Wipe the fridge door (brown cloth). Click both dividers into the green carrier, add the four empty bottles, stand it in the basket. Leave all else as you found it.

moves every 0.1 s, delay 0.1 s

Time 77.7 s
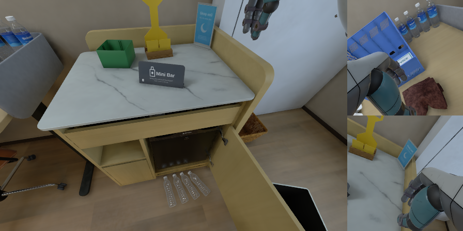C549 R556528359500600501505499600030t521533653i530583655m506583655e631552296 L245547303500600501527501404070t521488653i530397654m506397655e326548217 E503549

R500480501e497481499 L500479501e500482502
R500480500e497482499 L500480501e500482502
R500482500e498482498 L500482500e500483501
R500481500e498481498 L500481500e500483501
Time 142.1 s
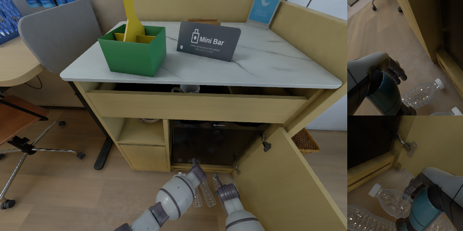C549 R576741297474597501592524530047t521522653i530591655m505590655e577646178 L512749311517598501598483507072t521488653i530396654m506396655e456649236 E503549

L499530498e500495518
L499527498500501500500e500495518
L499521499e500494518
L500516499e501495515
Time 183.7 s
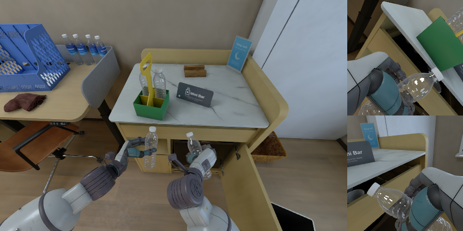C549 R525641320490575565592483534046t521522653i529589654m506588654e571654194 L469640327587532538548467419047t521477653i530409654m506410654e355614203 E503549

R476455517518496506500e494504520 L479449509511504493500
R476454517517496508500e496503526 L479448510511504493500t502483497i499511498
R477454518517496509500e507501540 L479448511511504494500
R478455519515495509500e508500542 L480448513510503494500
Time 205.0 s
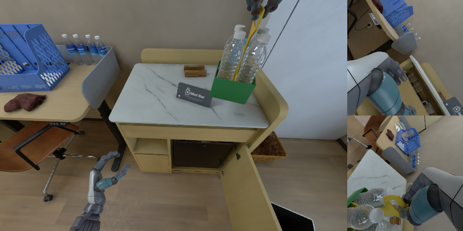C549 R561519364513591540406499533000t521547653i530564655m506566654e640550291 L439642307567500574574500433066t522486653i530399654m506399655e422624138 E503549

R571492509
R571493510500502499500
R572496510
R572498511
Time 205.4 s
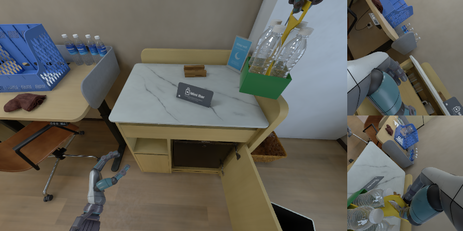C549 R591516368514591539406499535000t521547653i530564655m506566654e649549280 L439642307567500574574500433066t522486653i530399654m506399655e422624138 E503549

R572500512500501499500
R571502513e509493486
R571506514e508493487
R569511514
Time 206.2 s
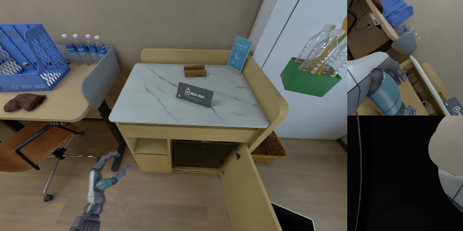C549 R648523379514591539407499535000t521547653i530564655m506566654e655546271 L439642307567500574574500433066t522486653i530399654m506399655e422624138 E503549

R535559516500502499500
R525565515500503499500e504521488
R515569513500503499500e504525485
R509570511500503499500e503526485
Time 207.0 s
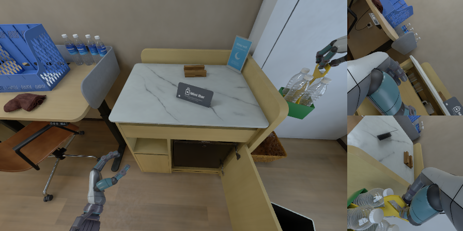C549 R667575390517591537409501541000t521547653i530564655m506566654e657564263 L439642307567500574574500433066t522486653i530399654m506399655e422624138 E503549

R499572509501504500500e495527492
R498572509501504500500e493528495
R499571509500505499500e492527497
R499572509500505500500e490527500
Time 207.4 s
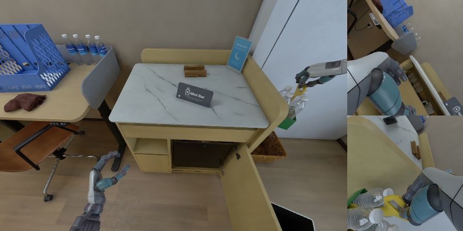C549 R667605394519591536411500546000t521547653i530564655m506566654e655575260 L439642307567500574574500433066t522486653i530399654m506399655e422625138 E503549

R498572509500505500500e487527503
R499571509501505500500e485527505
R499572510500505499500e482527508
R499573509500505499500e480527511
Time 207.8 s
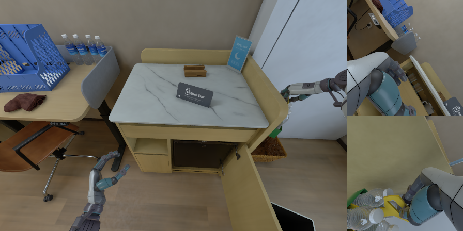C549 R667634397521592534415500552000t521547653i530564655m506566654e649585261 L439642307567500574574500433066t522486653i530399654m506399655e422625138 E503549

R498572510500506499500e478525514
R498572509501506499500e476525518
R499572509501506499500e472523523
R499568508500505499500e468517528
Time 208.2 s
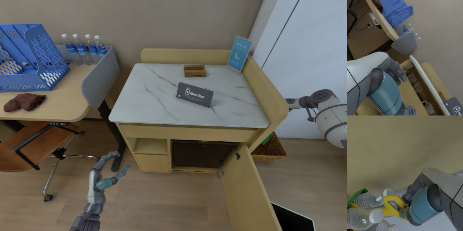C549 R668663401524592532419501558000t521547653i530564655m506566654e640595267 L439642307567500574574500433066t522486653i530399654m506399655e422624138 E503549

R498544506e478509521
R497516503500502499500
R499498501
hold
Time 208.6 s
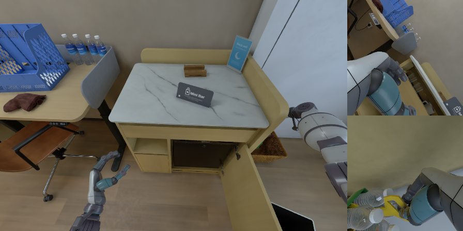C549 R668682403526591531422501562000t521547653i530564655m506566654e632600275 L439642306567500574574500433066t522486653i530399654m506399655e423624137 E503549

hold
Rt506529488m500492496
hold
R500498502
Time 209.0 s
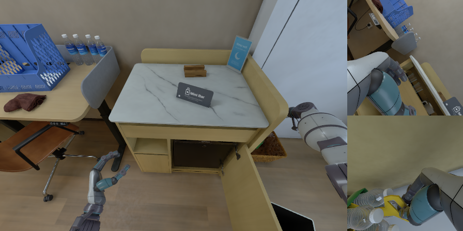C549 R667682403526591531422501562000t521547653i530564655m506566654e632600275 L439642307567500574574500433066t522486653i530399654m506399655e422624138 E503549

R500498502
hold
hold
hold
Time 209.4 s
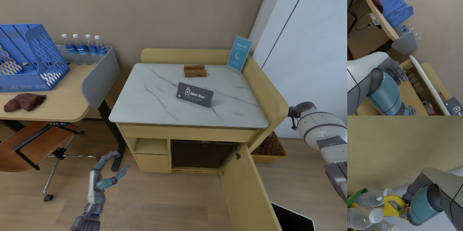C549 R668682404526591531422501562000t522547653i530565655m506566654e631600276 L440642307567500574574500433066t522486653i530399654m506399655e423624138 E503549

hold
hold
hold
hold
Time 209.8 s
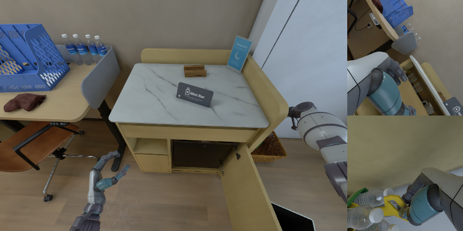C549 R667682404526591531422501562000t522547653i530565655m506566654e631600276 L439642307567500574574500433066t522486653i530399654m506399655e422624138 E503549

hold
hold
hold
hold
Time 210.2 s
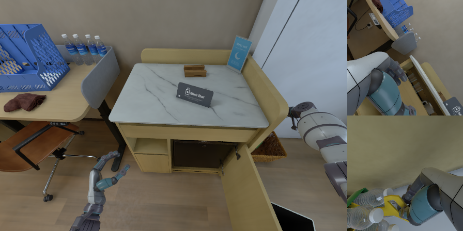C549 R667682404526591531422501562000t522547653i530565655m506566654e631600276 L439642307567500574574500433066t522486653i530399654m506399655e422624138 E503549

hold
hold
hold
B501498500
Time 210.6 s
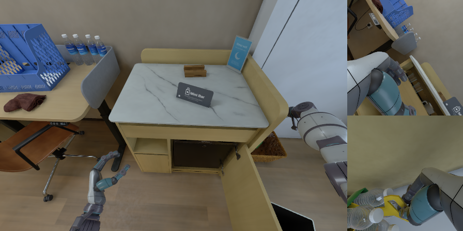C549 R667682404526591531422501562000t522547653i530565655m506566654e631600276 L439642307567500574574500433066t522486653i530399654m506399655e422624138 E503549

B503493500
B507486500
B510480501
B513474501
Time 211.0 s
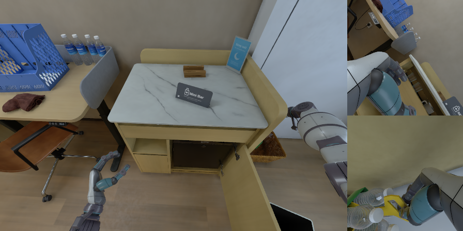C549 R668681404527591531422501562000t522547653i530564655m506566654e632600276 L440642307567500574574500433066t522486653i530399654m506399655e423625138 E503549

B516469500
R500499500 B518465500
B518463500
B518463501
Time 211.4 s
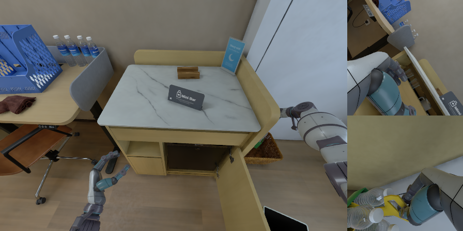C549 R668682404526591531422501562000t522547653i530564655m506566654e632600276 L440642307567500574574500433066t522486653i530399654m506399655e423624138 E503549

B518463500
B518465500
B516468500
B514472501
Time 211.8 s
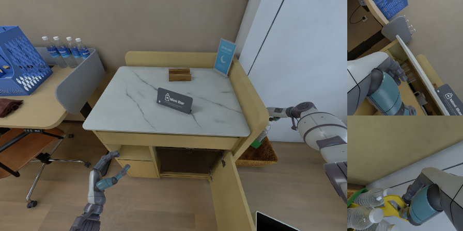C549 R667682404526591531422501562000t522547653i530565655m506566654e631600276 L439642307567500574574500433066t522486653i530399654m506399655e422624138 E503549

B511477501
B509483500
B505490500
hold
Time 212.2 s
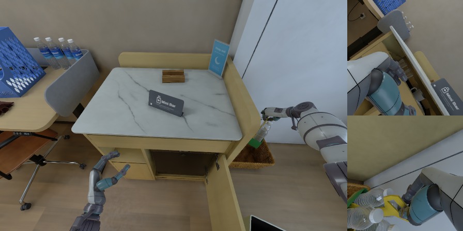C549 R667682404526591531422501562000t522547653i530565655m506566654e631600276 L439641307567500574574500433066t522486653i530399654m506399655e422624138 E503549

hold
hold
hold
hold
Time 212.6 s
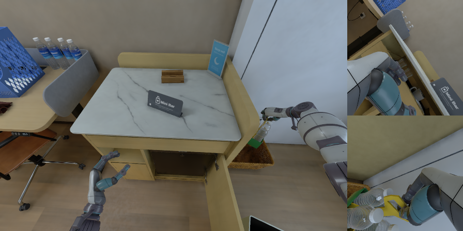C549 R667682404526591531422501562000t522547653i530564655m506566654e632600276 L440642307567500574574500433066t522486653i530399654m506399655e423624138 E503549

hold
hold
hold
hold
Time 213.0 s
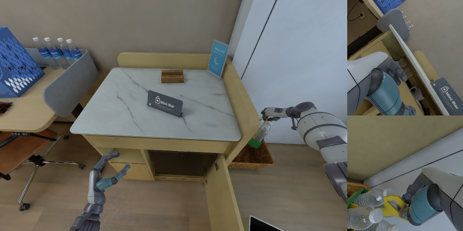C549 R667682404526591531422501562000t522547653i530564655m506566654e631600276 L439642307567500574574500433066t522486653i530399654m506399655e422624138 E503549

hold
hold
hold
hold
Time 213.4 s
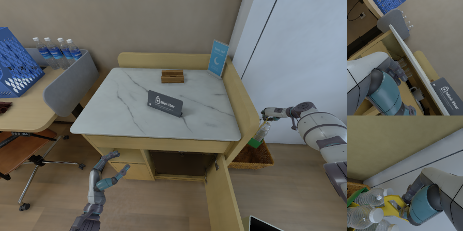C549 R667682404526591531422501562000t522547653i530565655m506566654e631600276 L439642307567500574574500433066t522486653i530399654m506399655e422624138 E503549

Rt504529488i498479490
hold
hold
hold
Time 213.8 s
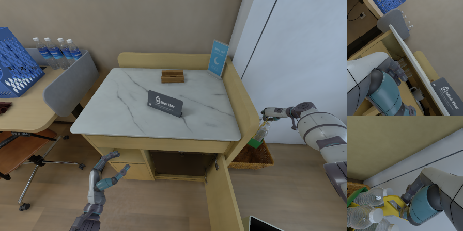C549 R667682404526591531422501562000t522547653i533563655m506566654e631600276 L439642307567500574574500433066t522486653i530399654m506399655e422624138 E503549

hold
hold
hold
hold
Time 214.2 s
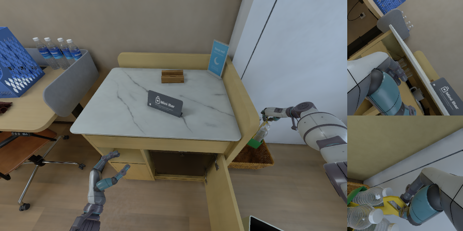C549 R667682404526591531422501562000t522547653i534563655m506566654e631600276 L439642307567500574574500433066t522486653i530399654m506399655e422624138 E503549

hold
hold
hold
hold
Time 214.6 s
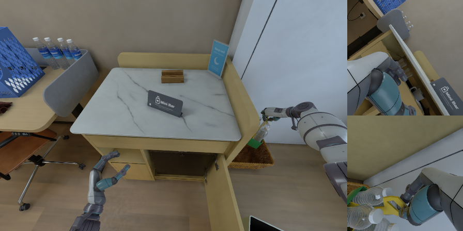C549 R667682404526591531422501562000t522547653i534563655m506566654e631600276 L439642307567500574574500433066t522486653i530399654m506399655e422624138 E503549

hold
hold
hold
hold
